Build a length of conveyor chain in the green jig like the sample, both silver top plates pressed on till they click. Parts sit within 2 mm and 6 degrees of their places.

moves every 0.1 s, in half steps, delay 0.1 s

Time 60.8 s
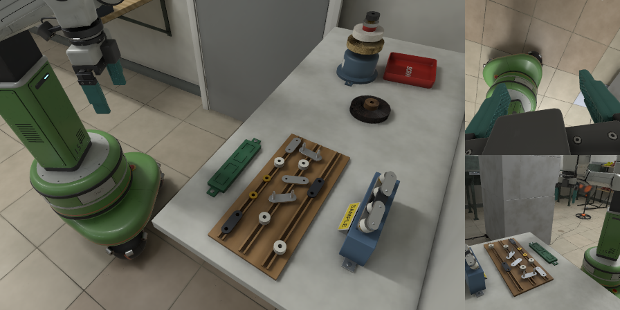C547 R427593386500600500494500400094e347564400

hold
B501496500
B503485500
B505471500
B507460501
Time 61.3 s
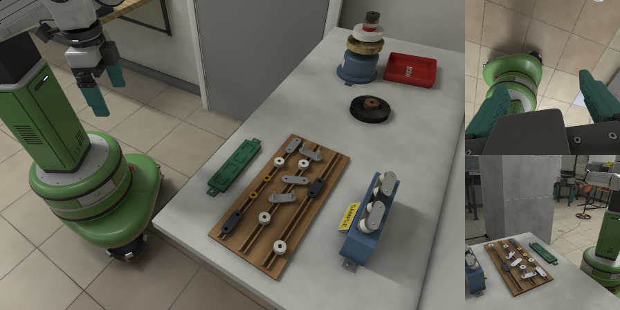C547 R427593381500600500494500400094e348564397

B507456501
B507457500
B506465500
B504477500
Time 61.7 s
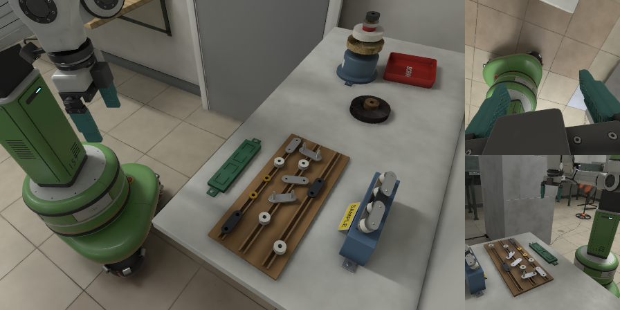C547 R429593362500600500494500400094e350564379

B502490500
hold
hold
hold
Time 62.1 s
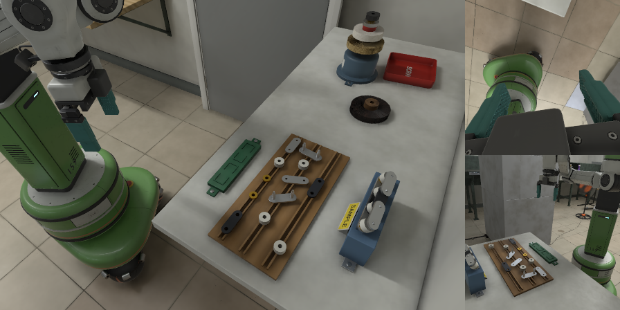C547 R430593359500600500494500400094e350564373

hold
R502500500500500500464
R518500500e507474493
R539500501500498500500e521448482
R569502501500494500500e539418470
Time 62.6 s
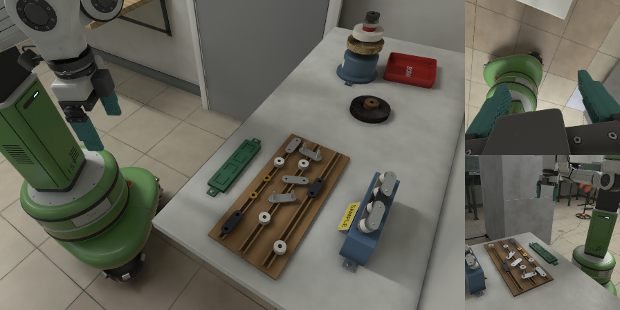C547 R434593359500600500495500400082e352559371

R595504504500490500500e565408459
R607504506500482500500e588432450
R612508509500476498500e599478446
R612512511500472498500e604504447
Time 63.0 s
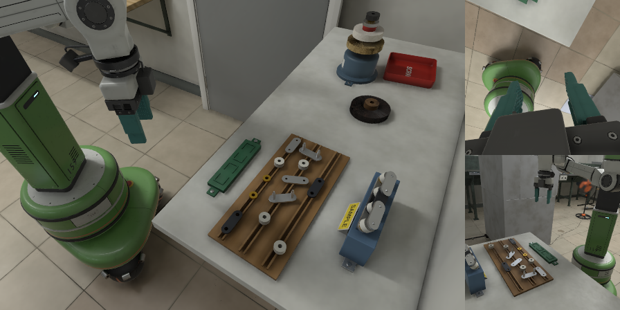C547 R455595360499600500506500400058e370546361

R613514513500470498500e609506454
R613518513500468500500
R611516515500468500500
R609518517500470498500
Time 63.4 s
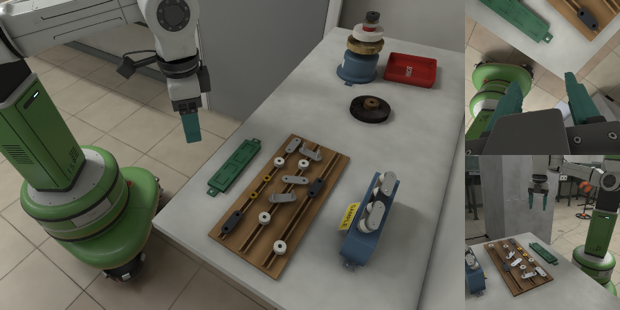C547 R478598363499600501528501404058e394548353

R609520517500470498500e607514485
R610524519500470498500e609508493
R608524522500468498500
R605526526500468498500
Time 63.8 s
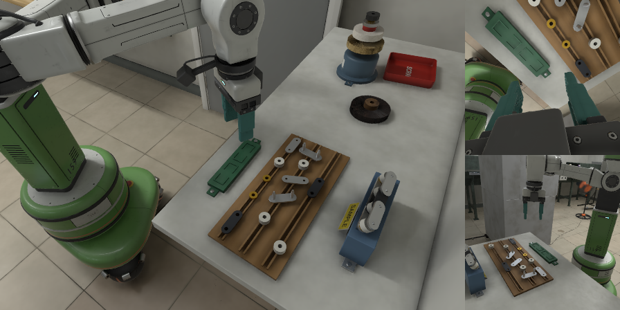C547 R498602367500600501546501411058e411550351

R605528528500470500500
R604532531498470500500
R601534535500470498500e601516525
R597540538500472498500e591520529
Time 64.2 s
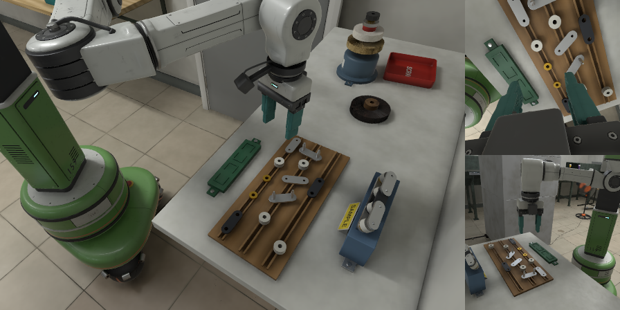C547 R523610374499600500567501426058e439555356

R593544539500476498500e590526533
R585554538500484498500e585528536
R572562535500490498500e568548536
R548558525
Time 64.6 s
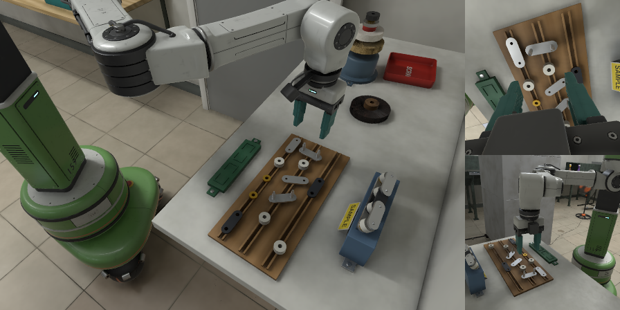C547 R541621382499600500576501435058e457562363

R523544514
R507524503
hold
R500500498
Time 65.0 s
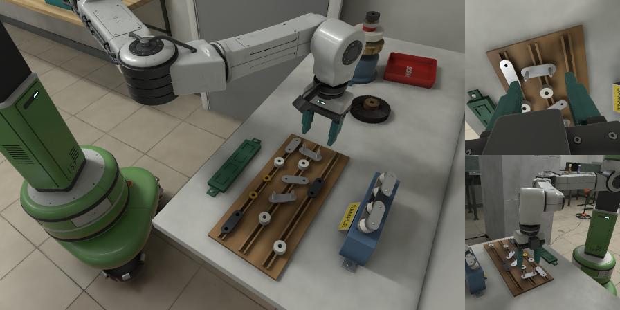C547 R544627384500600500576500436058e460566365

hold
hold
R496506501
R494516501
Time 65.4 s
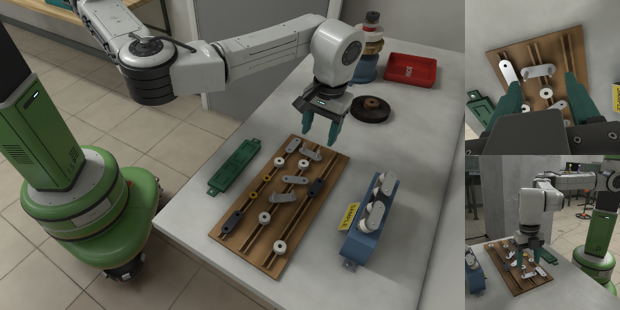C547 R544627384500600500576500435058e459567365

R490530500
R488540500
R488544502
R492540502498500500500
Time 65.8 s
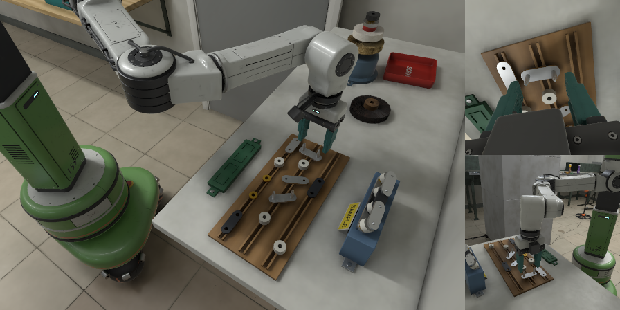C547 R542634384500600500576500435058e458570365

R496530501
R498518500
R500508500
R500502500
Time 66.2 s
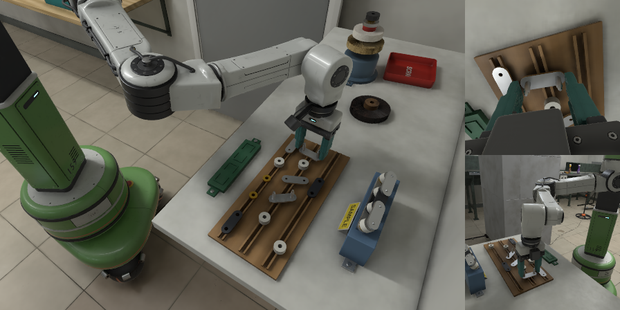C547 R541640384500600500576500435058e457574365

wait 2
R500500500500500500460
R500500500500500500460
R500498500500500500460
hold
R500498500500500500460
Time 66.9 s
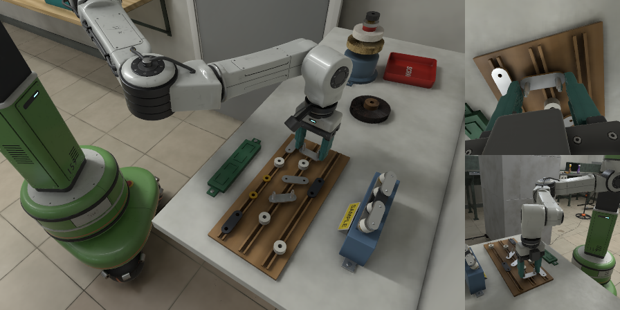C547 R541640384500600500576500435051e457574365

R500500500500500500490
R500500500500500500490
R498500500500500500490
Re500492498
hold
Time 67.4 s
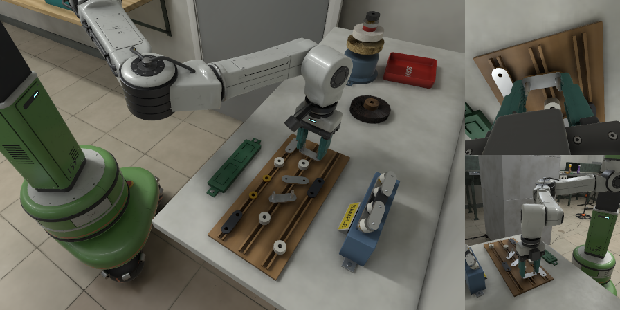C547 R541640384500600499576500435049e457574365

R500500500
hold
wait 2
R500484500
R496468501500502500500
